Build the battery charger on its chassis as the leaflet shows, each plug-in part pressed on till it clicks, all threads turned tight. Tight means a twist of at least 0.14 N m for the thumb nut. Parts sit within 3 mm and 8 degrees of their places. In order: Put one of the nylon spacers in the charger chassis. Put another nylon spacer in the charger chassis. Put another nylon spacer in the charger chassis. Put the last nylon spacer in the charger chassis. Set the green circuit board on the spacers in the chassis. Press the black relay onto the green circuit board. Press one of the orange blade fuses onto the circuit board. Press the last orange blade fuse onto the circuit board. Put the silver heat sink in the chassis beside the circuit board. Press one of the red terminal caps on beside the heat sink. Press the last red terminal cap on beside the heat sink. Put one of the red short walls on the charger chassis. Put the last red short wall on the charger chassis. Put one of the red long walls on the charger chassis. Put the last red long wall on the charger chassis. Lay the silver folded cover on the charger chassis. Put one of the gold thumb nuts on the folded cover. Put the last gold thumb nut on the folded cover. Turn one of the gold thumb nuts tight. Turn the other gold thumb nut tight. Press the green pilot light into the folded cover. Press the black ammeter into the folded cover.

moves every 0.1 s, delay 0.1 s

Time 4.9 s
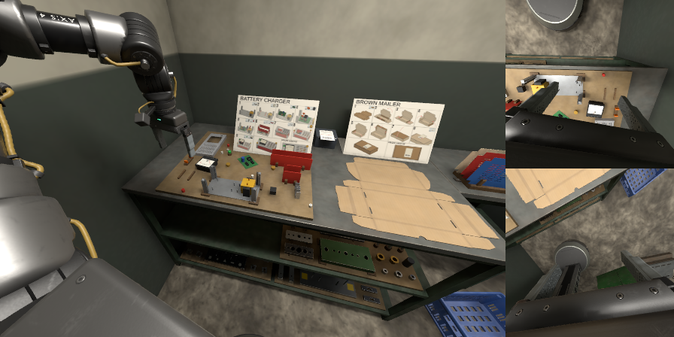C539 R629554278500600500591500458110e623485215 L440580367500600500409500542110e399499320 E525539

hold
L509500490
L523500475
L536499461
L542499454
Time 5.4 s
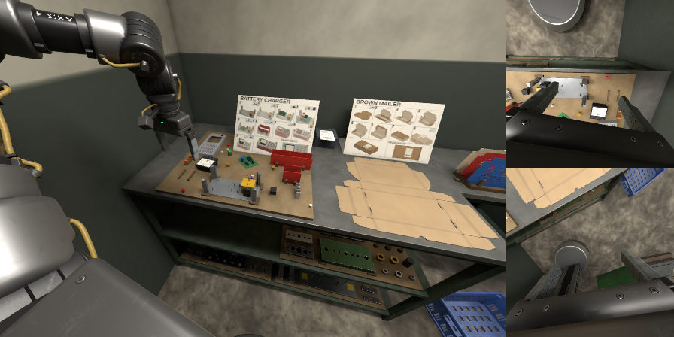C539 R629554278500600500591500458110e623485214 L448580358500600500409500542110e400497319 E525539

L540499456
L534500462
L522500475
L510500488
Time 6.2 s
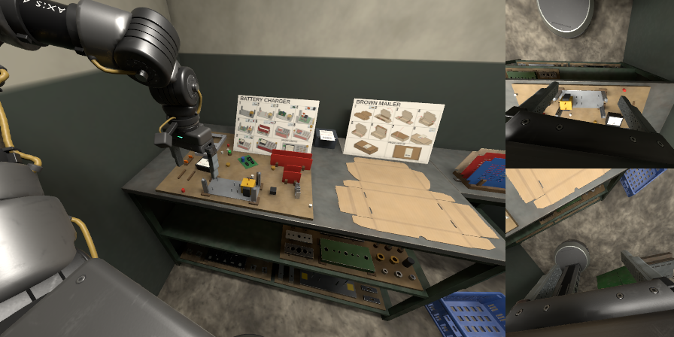C539 R629554278500600500591500458110e623485215 L462580343500600500409500542110e405493319 E525539

B500500505
B500500514
B500500524
R498499501 B500500532
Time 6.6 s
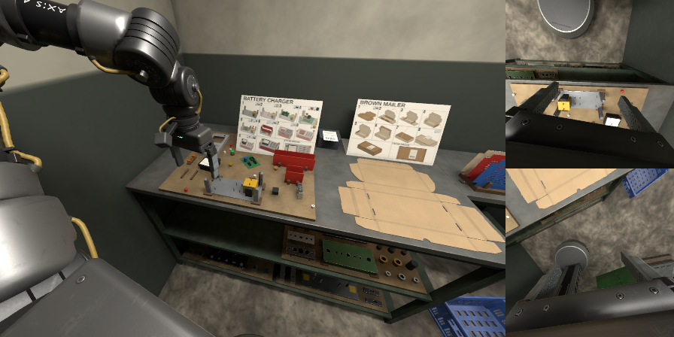C539 R629555278500600500591500458110e623485213 L461580343500600500409500542110e406493320 E525539

B500500540
R499500501 L499500500 B500500549
B500500556
L499500500 B500500562
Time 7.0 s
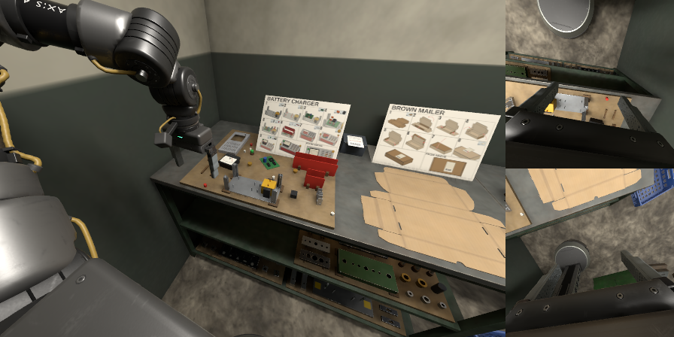C539 R629555278500600500591500458110e623485212 L461580343500600500409500542110e407493321 E525539

L498500500 B500500567
B500500573
R499499501 B500500576
B500500578
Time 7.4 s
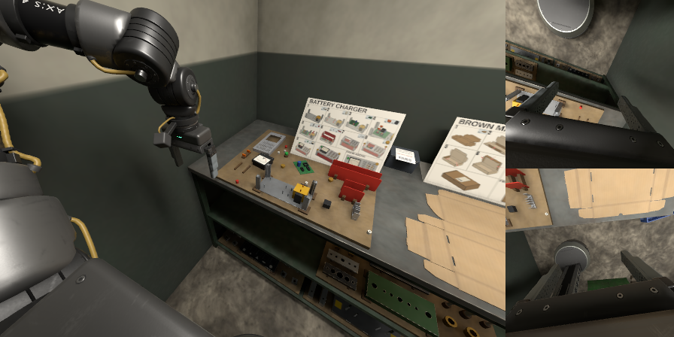C539 R629554278500600500591500458110e623485211 L461580343500600500409500542110e408493321 E525539

B500500580
B500500582
B500500582
B500500582
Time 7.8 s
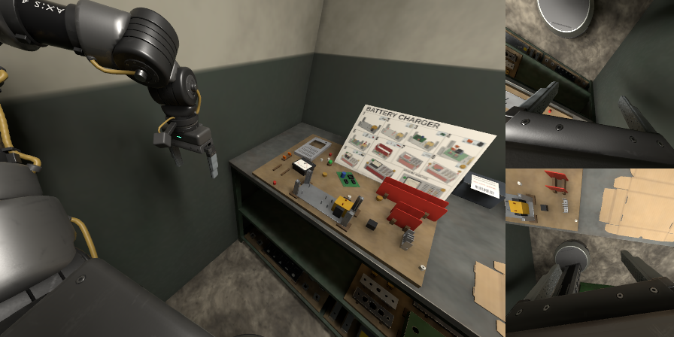C539 R629555278500600500591500458110e623485215 L461580343500600500409500542110e405493318 E525539

B499500579
B499500576
B500500570
B500500566
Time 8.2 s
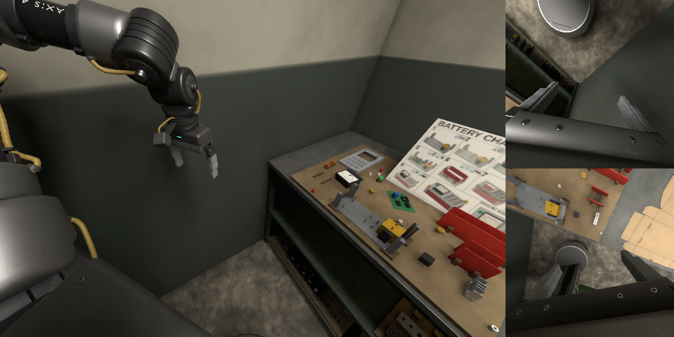C539 R629554278500600500591500458110e623485215 L461580343500600500409500542110e405493318 E525539

B500500561
R500500499 B500500553
B500500546
L501500499 B500500538
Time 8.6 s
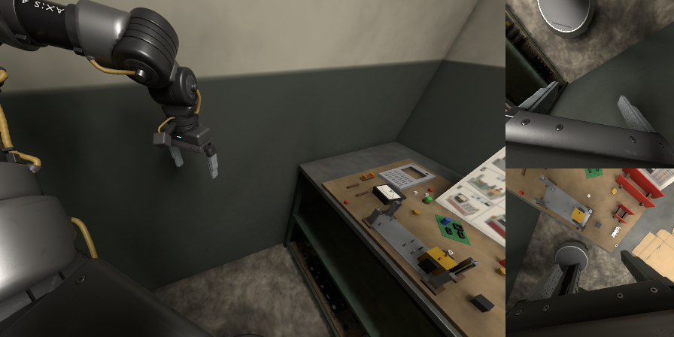C539 R629554278500600500591500458110e623485213 L461580343500600500409500542110e406493320 E525539

R501500499 B500500529
B500500520
R501501499 B500500511
R501500498 L502499500 B503500499
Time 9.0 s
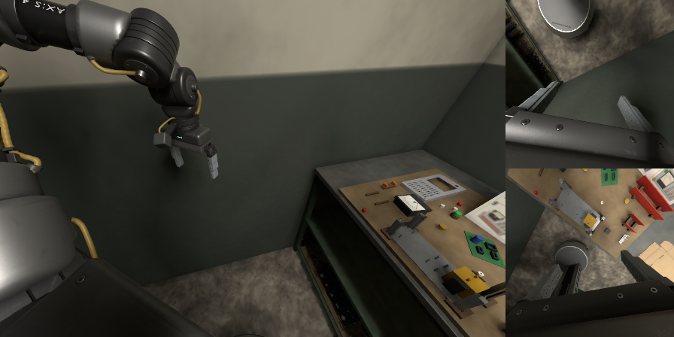C539 R629554278500600500591500458110e623485215 L461580343500600500409500542110e405493318 E525539

B512500482
L502500501 B524499464
R504503502 B532499452
L505502505 B534499450
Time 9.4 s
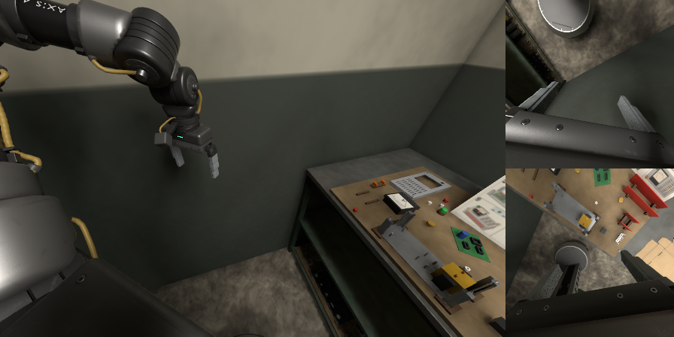C539 R629554277500600500591500458110e622485215 L462580343500600500409500542110e403493315 E525539

B529499457
B517499473
L496498494
R494496495 B500500500
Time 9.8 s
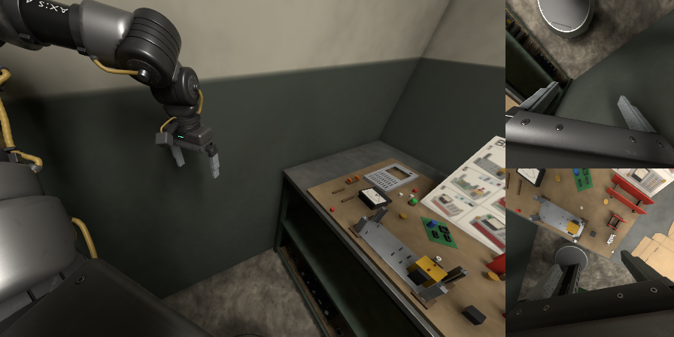C539 R629555277500600500591500458110e622485214 L462580343500600500409500542110e405493319 E525539

L495499497 B501500499
B503500496
B504500495
B505500493
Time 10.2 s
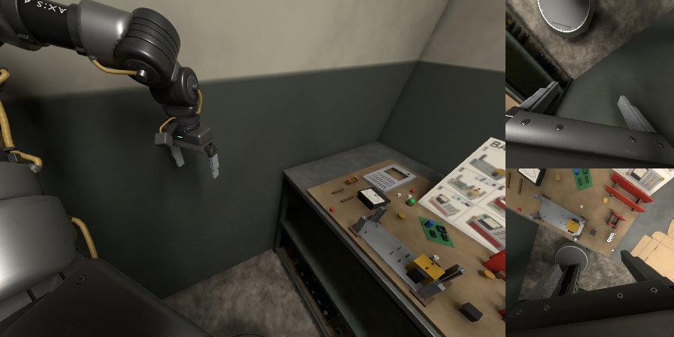C539 R629555278500600500591500458110e623485214 L462580343500600500409500542110e405493318 E525539

B505500492
B506500490
B507500490
B508500489
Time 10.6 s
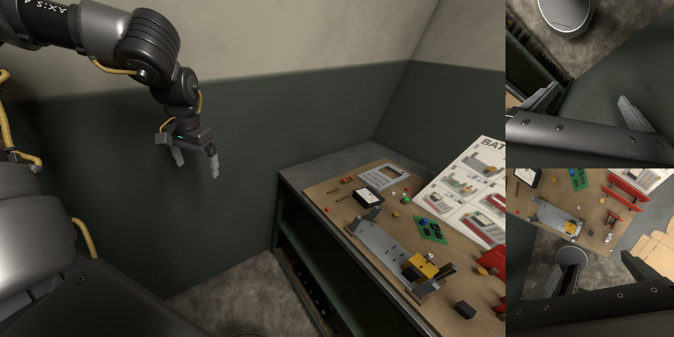C539 R629554278500600500591500458110e624485215 L462580343500600500409500542110e406493319 E525539

R502501502 B508500488
B509500486
B509500486
B510500485
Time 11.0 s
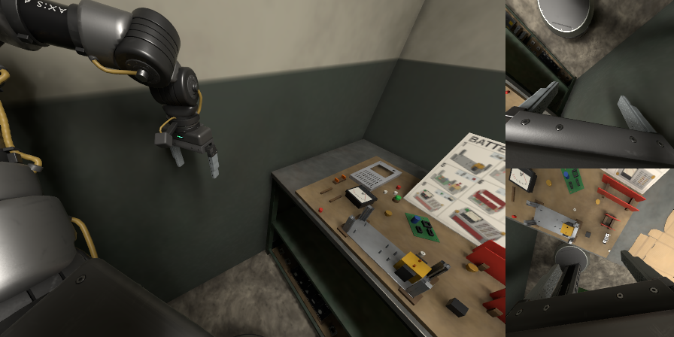C539 R629555278500600500591500458110e623485215 L462580343500600500409500542110e405493318 E525539

B510500485
B511500484
B511500484
B511500484
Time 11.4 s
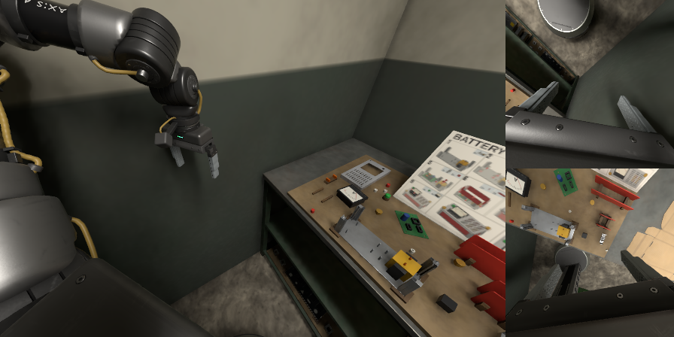C539 R629555278500600500591500458110e623485215 L462580343500600500409500542110e405493317 E525539

B511500484
B511500484
B510500484
B510500484
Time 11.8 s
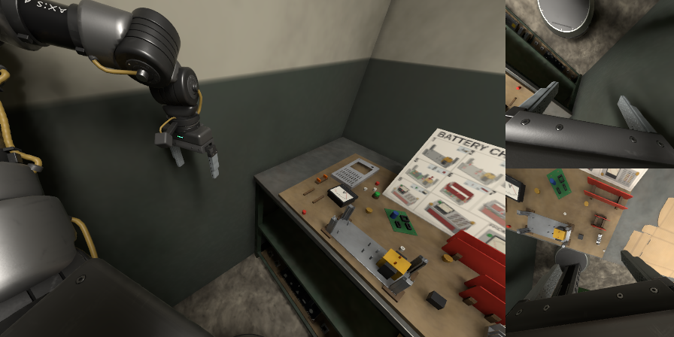C539 R629555278500600500591500458110e623485215 L462580343500600500409500542110e405493318 E525539

B510500485
B510500486
B510500486
B509500486
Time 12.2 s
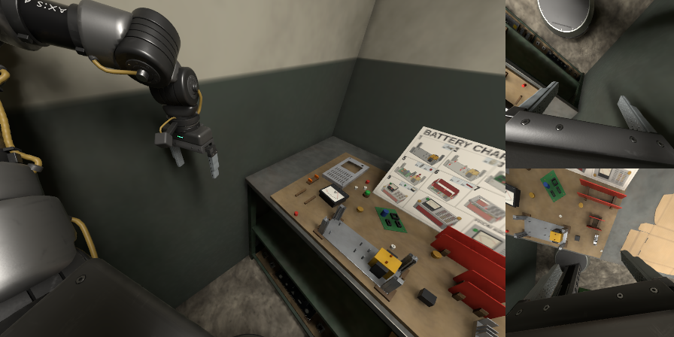C539 R629555278500600500591500458110e623485215 L462580343500600500409500542110e405493319 E525539

B508500488
B507500489
B507500490
B506500491
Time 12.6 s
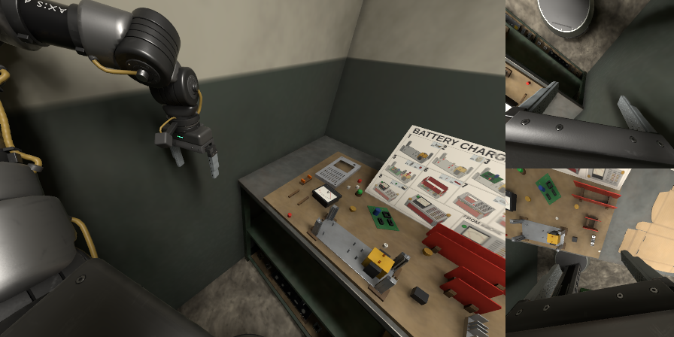C539 R629555278500600500591500458110e623485215 L462580343500600500409500542110e405493319 E525539

B505500492
B504500493
B504500495
B503500497
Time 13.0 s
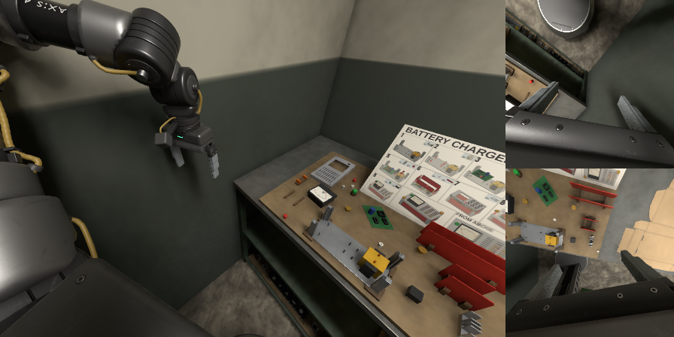C539 R629555278500600500591500458110e623485215 L462580343500600500409500542110e405493319 E525539

B502500498
hold
hold
hold
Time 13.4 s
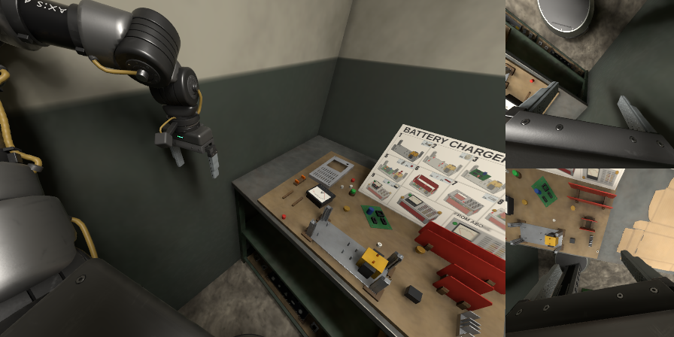C539 R629555278500600500591500458110e623485215 L462580343500600500409500542110e405493319 E525539

hold
hold
hold
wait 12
B500500496
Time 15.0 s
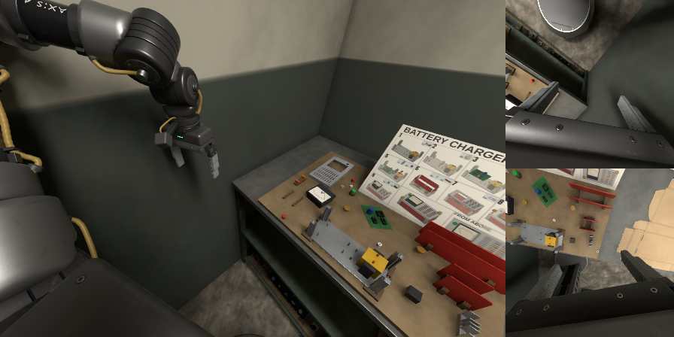C539 R629555278500600500591500458110e623485215 L462580343500600500409500542110e405493319 E525539

B500500484
B500500466
R502500498 L502499500 B500500450
L503499499 B500500441
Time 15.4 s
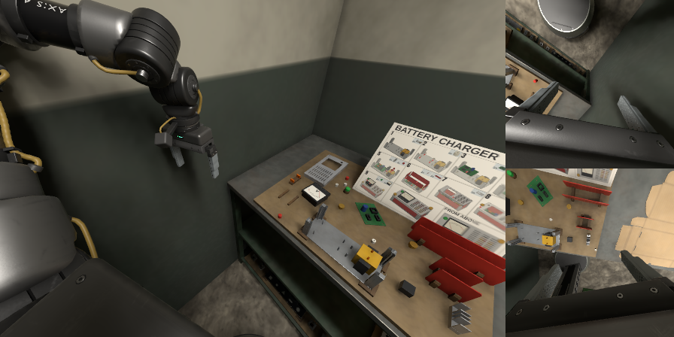C539 R629554278500600500591500458110e623485211 L462580343500600500409500542110e408493320 E525539

L503499499 B500500440
R500500499 B500500447
B500500459
L497501500 B500500476
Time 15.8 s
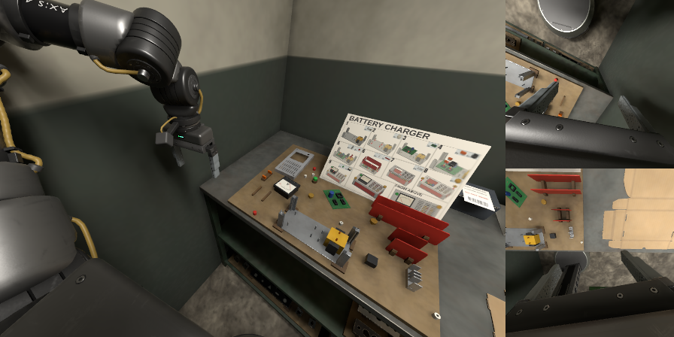C539 R629555277500600500591500458110e622485213 L462580343500600500409500542110e407493320 E525539

R498499501
R498500502 L497501500
hold
hold
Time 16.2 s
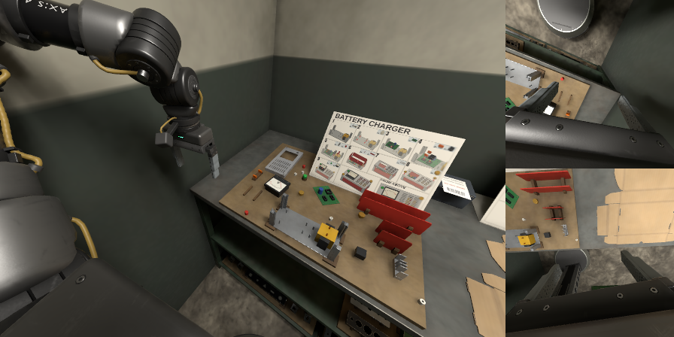C539 R629555278500600500591500458110e623485214 L462580343500600500409500542110e405493319 E525539

L501499500
hold
hold
hold
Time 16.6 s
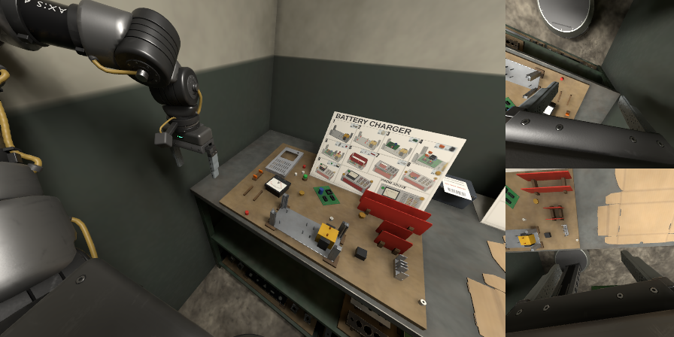C539 R629555278500600500591500458110e623485215 L462580343500600500409500542110e405493319 E525539

hold
B500500494
B500500484
B500500472
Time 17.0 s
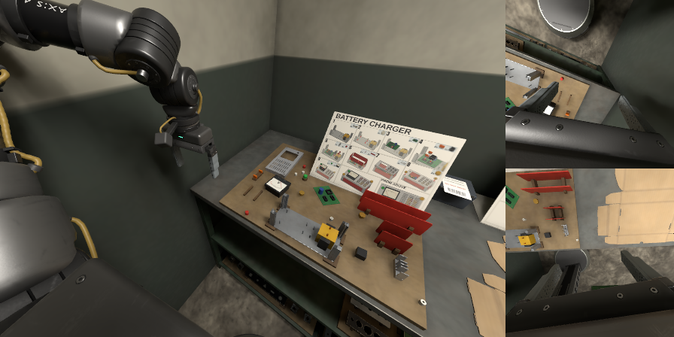C539 R629554278500600500591500458110e623485213 L462580343500600500409500542110e407493319 E525539

B500500462
R502500498 L502499500 B500500452
B500500443
L501500500 B500500435
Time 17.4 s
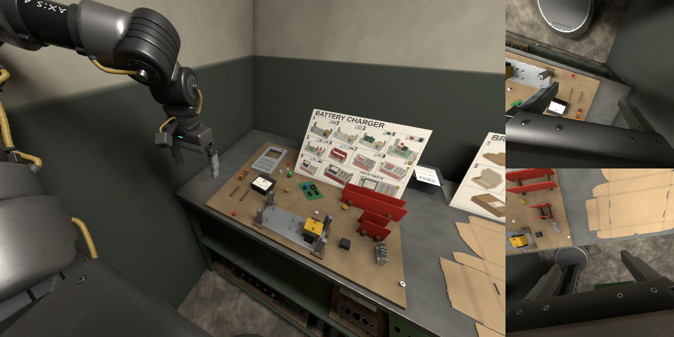C539 R629554277500600500591500458110e623485214 L462580343500600500409500542110e406493319 E525539

L501500499 B500500430
R500500499 B500500425
R500500499 B500500421
B500500421
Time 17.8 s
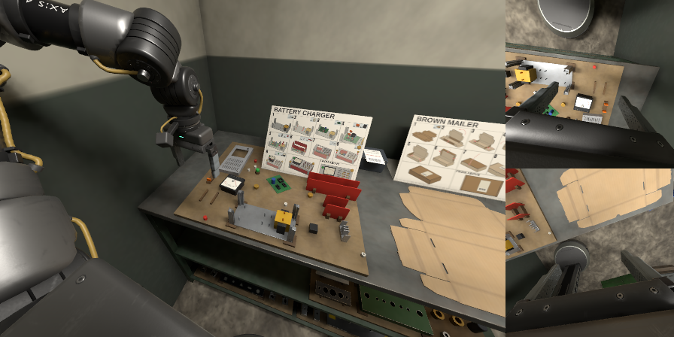C539 R629555277500600500591500458110e623485210 L462580343500600500409500542110e409493321 E525539

R500500499 B500500420
L500500500 B500500423
B500500427
B500500433
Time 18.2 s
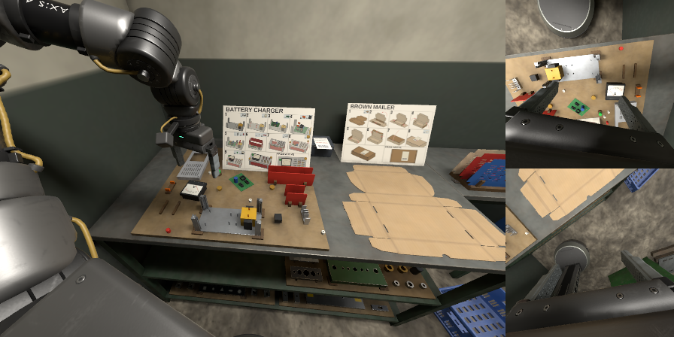C539 R629555277500600500591500458110e623485214 L462580343500600500409500542110e406493319 E525539

B500500439
B500500448
R499499501 B500500457
L498500500 B500500467
